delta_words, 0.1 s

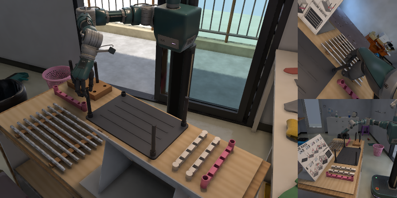R -252 599 896, 0 100 0, -38 0 -93, 32, tips 15 24 125, 24 70 126, 6 72 126, -10 41 64, -21 40 58. Base. Camera 1536, 1 58 82, 100 -2 0

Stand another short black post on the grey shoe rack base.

R right 0 open 5t500497499i500503500m500501499r500500501l500500500 B500500500
